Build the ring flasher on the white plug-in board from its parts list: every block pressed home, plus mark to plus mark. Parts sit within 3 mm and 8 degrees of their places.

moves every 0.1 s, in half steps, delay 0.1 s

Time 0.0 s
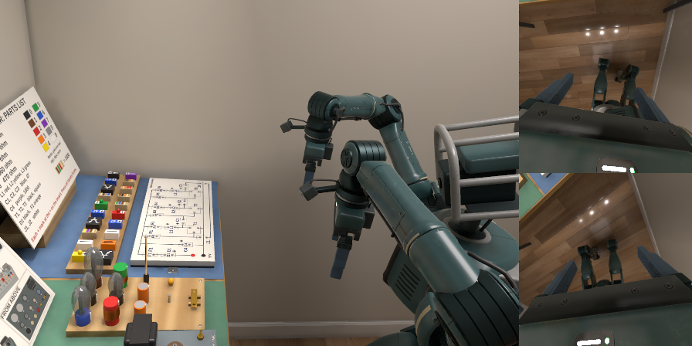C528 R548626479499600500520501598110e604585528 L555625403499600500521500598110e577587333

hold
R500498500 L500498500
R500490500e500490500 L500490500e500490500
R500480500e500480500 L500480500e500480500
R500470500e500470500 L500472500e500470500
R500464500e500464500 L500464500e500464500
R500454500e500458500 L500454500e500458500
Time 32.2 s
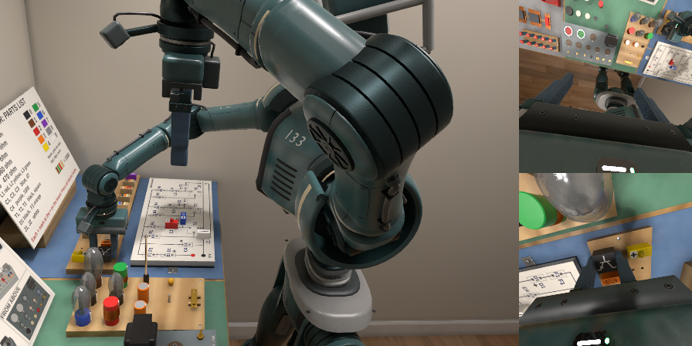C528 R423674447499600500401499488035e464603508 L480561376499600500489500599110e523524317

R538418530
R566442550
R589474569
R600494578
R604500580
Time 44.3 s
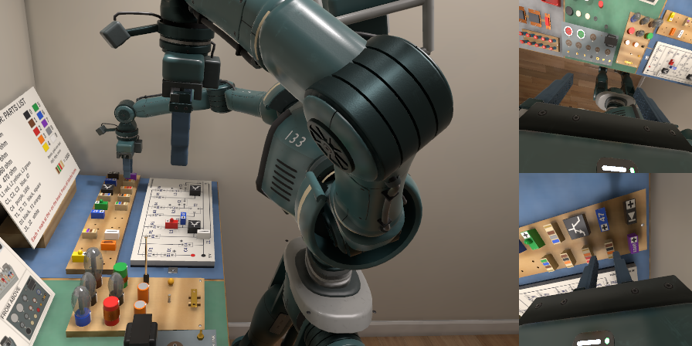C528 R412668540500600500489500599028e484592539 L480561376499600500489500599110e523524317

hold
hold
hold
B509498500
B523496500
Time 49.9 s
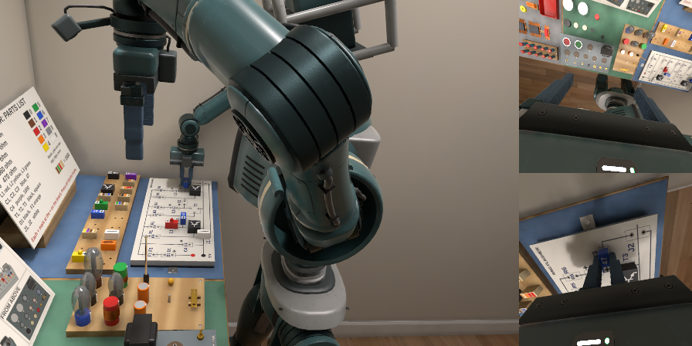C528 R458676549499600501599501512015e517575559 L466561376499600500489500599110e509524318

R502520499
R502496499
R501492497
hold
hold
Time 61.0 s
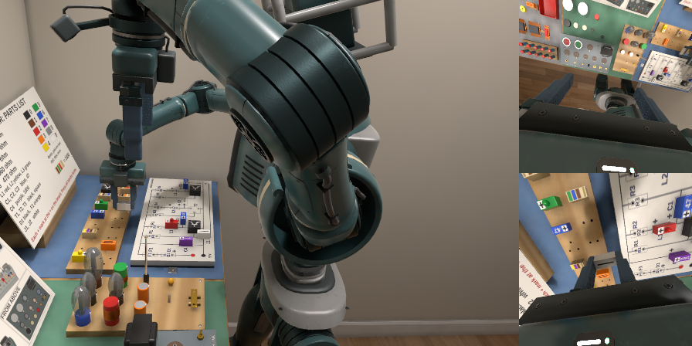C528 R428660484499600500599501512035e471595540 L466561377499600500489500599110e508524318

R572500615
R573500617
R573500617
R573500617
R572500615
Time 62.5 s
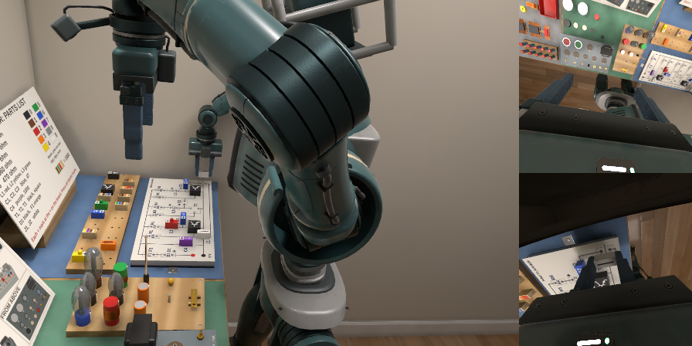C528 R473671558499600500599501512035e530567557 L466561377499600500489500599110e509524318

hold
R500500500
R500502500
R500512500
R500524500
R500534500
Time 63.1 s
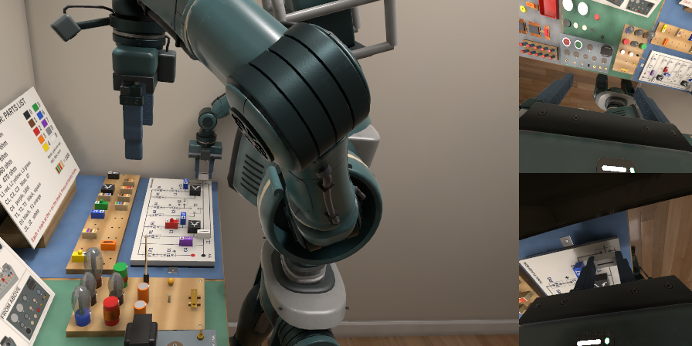C528 R473672557499600501599501512035e529567557 L466561377499600500489500599110e509524318

R500538500
R502538499
R502536499500500500500
R502514499
R502498499
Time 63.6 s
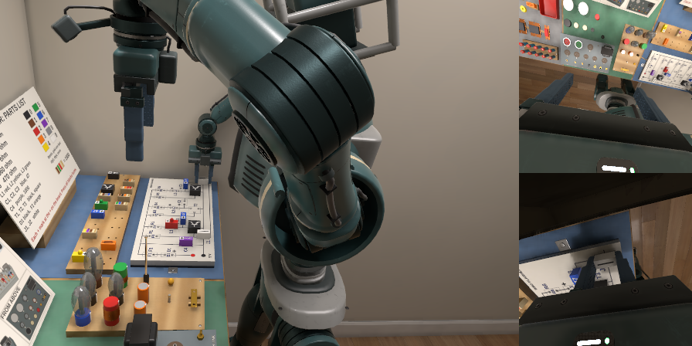C528 R473677558499600501599501512035e525569558 L466561376499600500489500599110e509524318

R502494499
R502492499
hold
hold
R502492499500500500510
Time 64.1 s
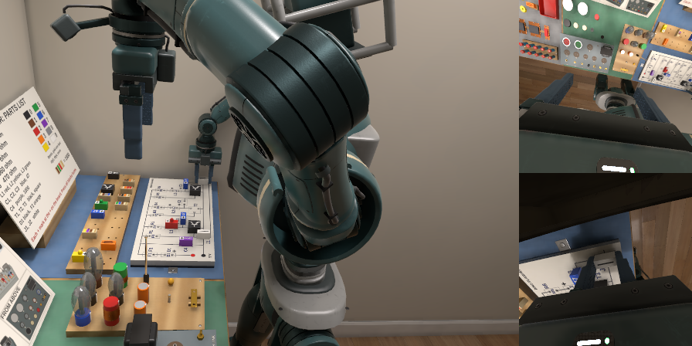C528 R473677558499600501599501512035e526568558 L466561377499600500489500599110e509524318

hold
hold
hold
R498496501
R496470500
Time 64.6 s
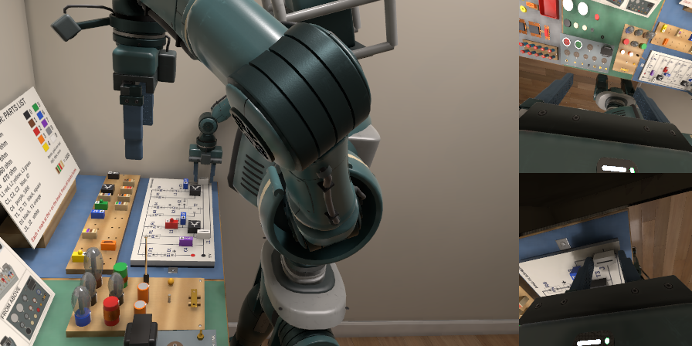C528 R473676558499600501599501512045e527568558 L466561377499600500489500599110e509524318

R487442499500500500503e527490494
R450442496e503508501
R406460494
R376482489
R372496490
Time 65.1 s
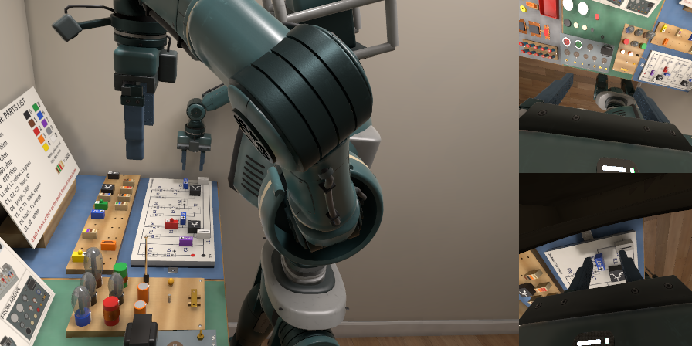C528 R460664557499600501599501512048e526569558 L466561377499600500489500599110e509524318

R368500490
R370500491
R368500490
R369502492
R370502491e388540455
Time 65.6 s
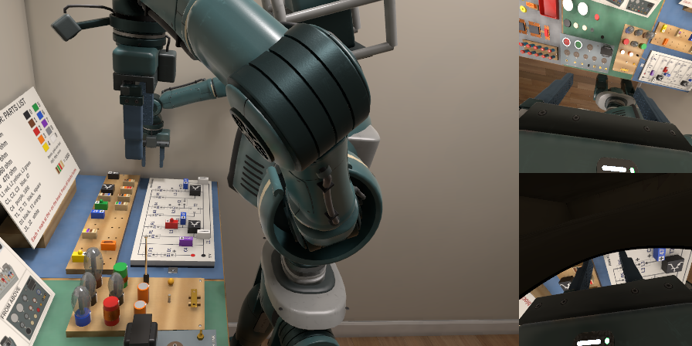C528 R425664554499600500599501512048e500583556 L466561377499600500489500599110e509524318

R376504492e385534443
R390510495e397530436
R411524495e409532433
R446536497e438526447
R477540501
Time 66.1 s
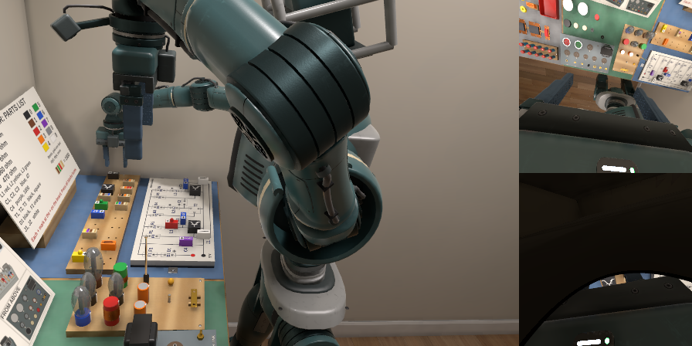C528 R398667551500600500599500512048e472593541 L466561377499600500489500599110e509524318

R496528505
hold
hold
R498500501500500500500
hold
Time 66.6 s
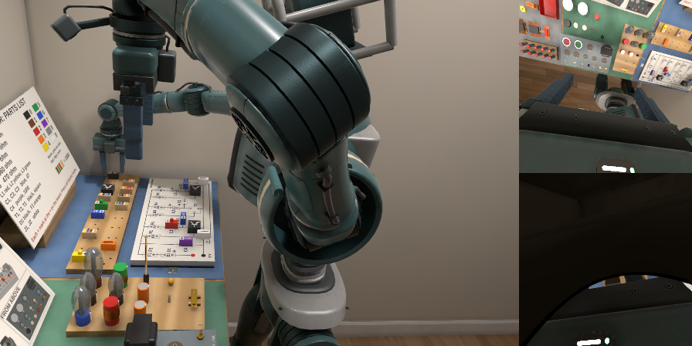C528 R396672552499600501599501512048e467596537 L466561377499600500489500599110e509524318

hold
R501518502
R499536503
R499536503
R500520500500500500460
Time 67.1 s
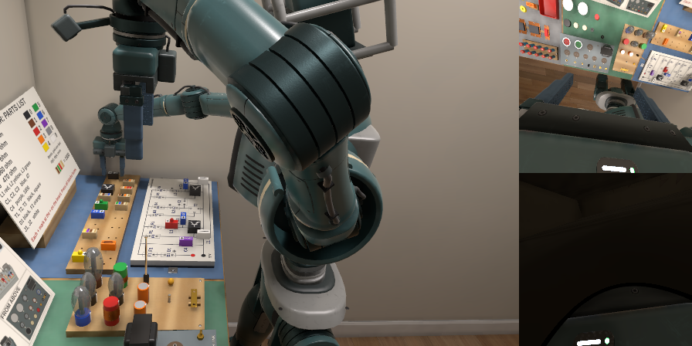C528 R396676552499600500599501512048e466598535 L466561377499600500489500599110e509524318

R500506500500500500460
R500502500500500500460
R500500500500500500462
R500500500
hold
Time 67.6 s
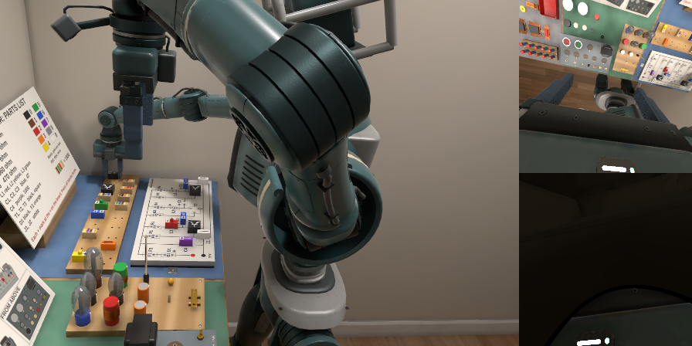C528 R396678552499600500599501512035e465599534 L466561377499600500489500599110e509524318

R501494502
R500466500
R502432496500496500500
R515414476500478500500
R536420448500456500500
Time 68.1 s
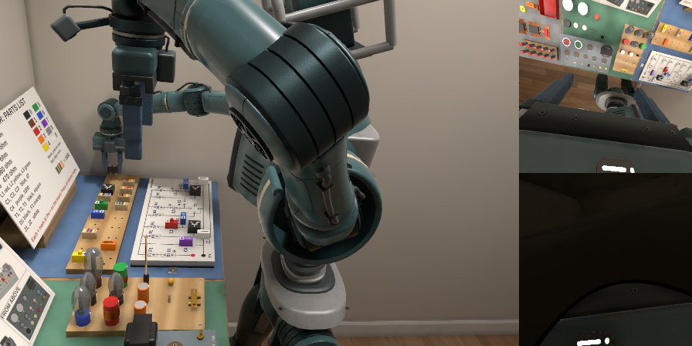C528 R396669551499600500599501514035e467596537 L466561377499600500489500599110e509524318

R557448418499430498500
R570478398499412498500
R579498387499400498500e546482530
R580502384499392498500
R578502385497390499500
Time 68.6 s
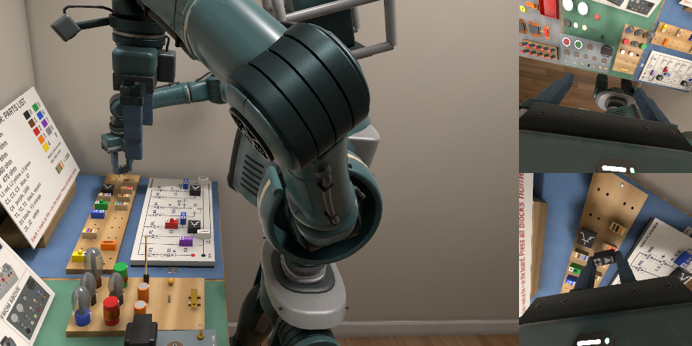C528 R413660528499600501565500576035e482588549 L466561377499600500489500599110e508524318

R580502384499388498500
R578502385499386498500
R578502385499384498500
R579502387499386498500e478504488
R579500387501388497500
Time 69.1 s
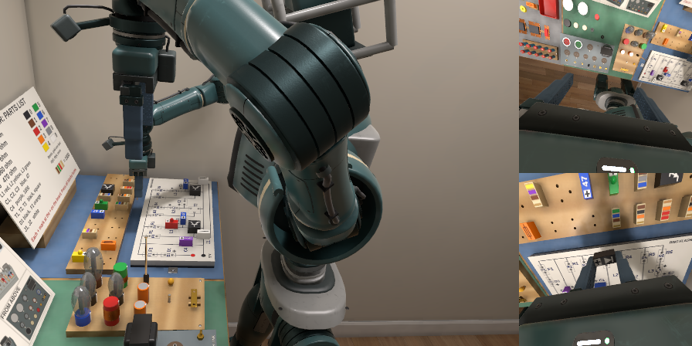C528 R435660495499600500459500591035e484588550 L466561377499600500489500599110e508524318

R575498387500390500500
R577500386499392498500
R578502388501396497500
R576508392502402499500
R561524411500416500500e436530437
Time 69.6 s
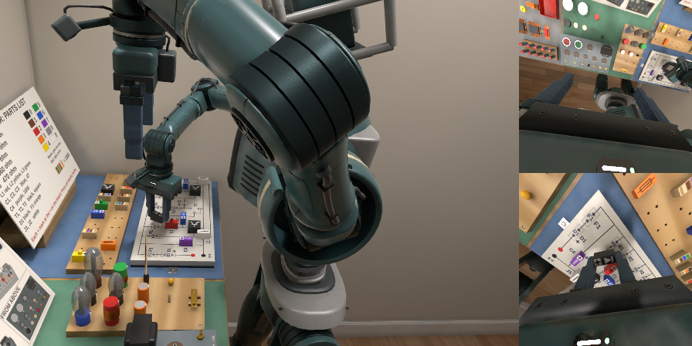C528 R453660469500600501404499528035e473593542 L466561377499600500489500599110e509524318

R544540436499434498500
R525550465499460498500
R509548487
R500530500
hold
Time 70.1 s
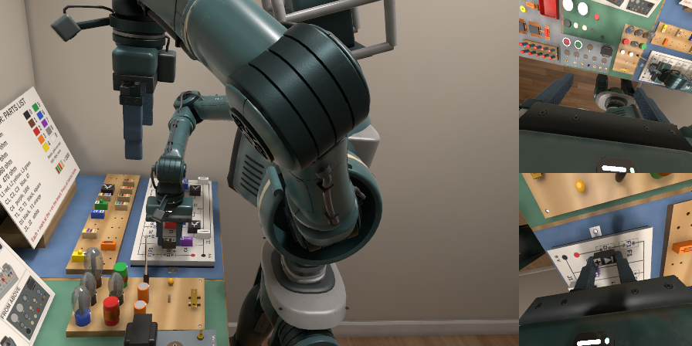C528 R461671457500600501401500488035e463601530 L466561377499600500489500599110e509524318

hold
R500500500
hold
R498506501
R499510503498500501500
R501514502
R500516500
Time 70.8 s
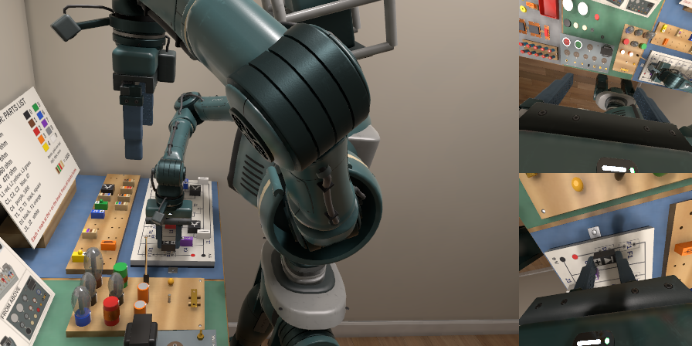C528 R461672458499600500401499488035e464602531 L466561377499600500489500599110e509524318

R499526498
R500534500
R500538500
R500536500
R500514500
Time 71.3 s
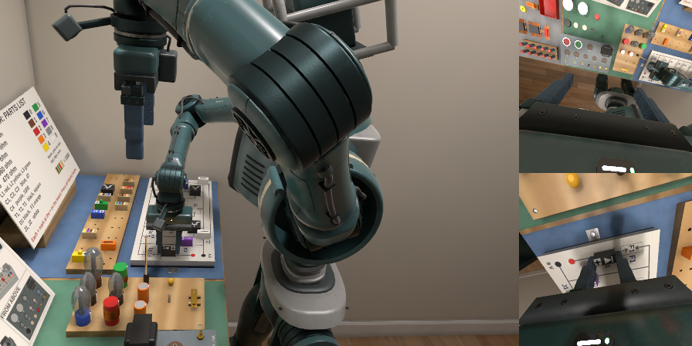C528 R461677458499600500401499488035e464604530 L466561377499600500489500599110e508524318

R500498500
R500494500
hold
hold
hold
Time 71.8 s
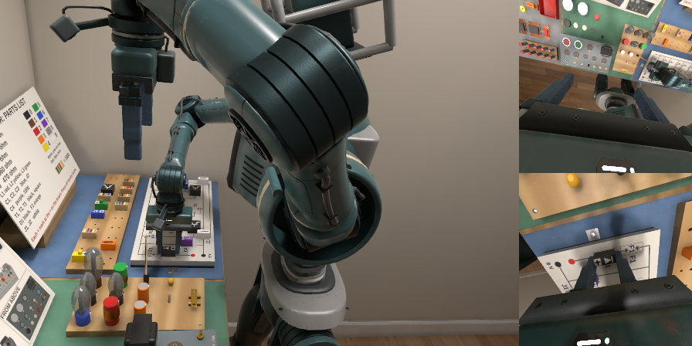C528 R461677458499600500401499488035e464604530 L466561377499600500489500599110e509524318

R500494500500500500510
hold
hold
hold
R500494500
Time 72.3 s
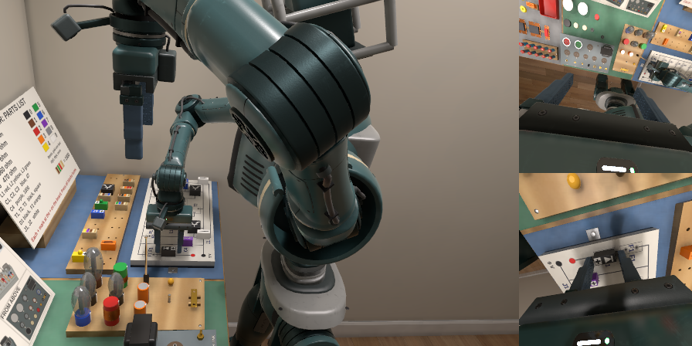C528 R461676458499600500401499488045e464604531 L466561377499600500489500599110e509524318

R497466499
R486438497500500500503
R445442488
R399462477e465470472
R372484471502500499500
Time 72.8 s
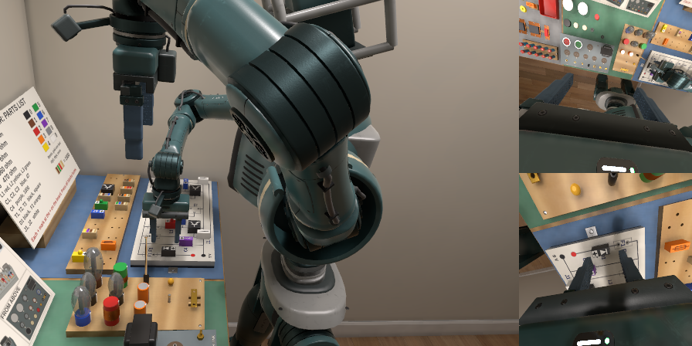C528 R456666457499600500401499488048e462599530 L466561377499600500489500599110e509524318

R366496470
R366500470
R372504471
R385512472
R404522476
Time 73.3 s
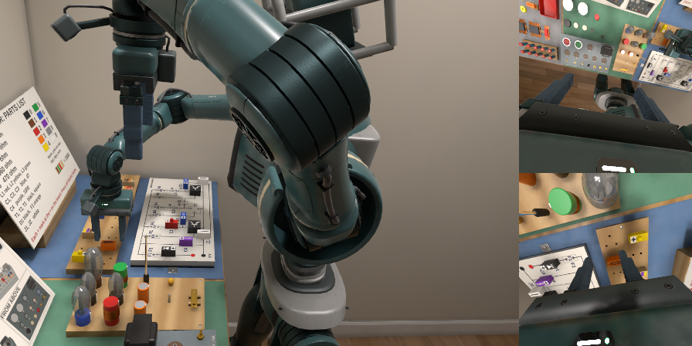C528 R423664449500600501401500488048e452597516 L466561377499600500489500599110e509524318

R439536487
R472542494e494512475
R493532500
hold
hold
